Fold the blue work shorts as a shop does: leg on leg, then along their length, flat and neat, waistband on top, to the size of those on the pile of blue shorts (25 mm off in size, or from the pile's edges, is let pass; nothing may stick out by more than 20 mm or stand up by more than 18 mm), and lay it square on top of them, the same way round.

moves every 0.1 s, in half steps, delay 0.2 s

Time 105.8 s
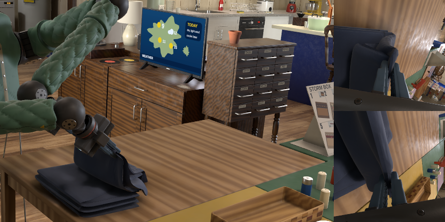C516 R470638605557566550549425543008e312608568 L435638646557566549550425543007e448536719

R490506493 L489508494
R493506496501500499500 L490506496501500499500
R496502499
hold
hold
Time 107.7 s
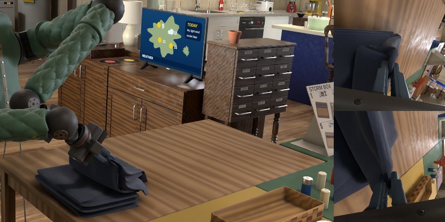C516 R467642603557564551548423542008e309611567 L432642644558564550549424542007e446539715

R485514490 L485516493
R485516490e493512501 L483518488
R482518487 L480520486
R480520486 L478520486
R479524484 L478522486
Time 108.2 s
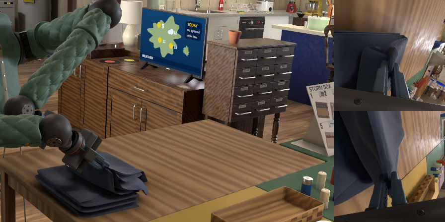C516 R463647599558564551548423542008e304613567 L428647640558564550549423542007e444543709

R478522483 L479522484
R478522483 L478522485
R479520484 L476522484
R479518484 L476522484
R478518483e487514501 L478520485
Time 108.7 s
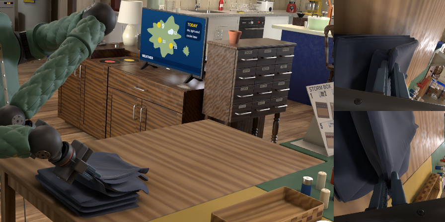C516 R458654595558564551548423542008e300616567 L423653636558564550549423542007e441548704

R478518483e490512501 L479518484
R482514487e493512501 L480514486
R483512488e496510501 L482512490
R485510490e494514503 L485510493
R486506491e500514503 L487508493
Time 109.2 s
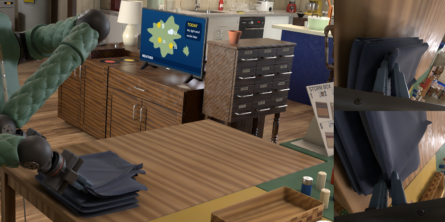C516 R452659590558564551548423542008e294618566 L417659631558564550548423542007e437554698

R489504494e500514503 L489506494
R493502496e504508501 L492502494
Re510506502
L499498501
hold
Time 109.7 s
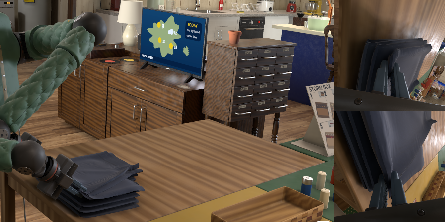C516 R449661588558564551548423542008e291619566 L414661629558564550548423542007e434556695

hold
R496498501 L497498503
R496500501 L496500501
R494500500 L493502501
R494500500 L493502501
R494500500
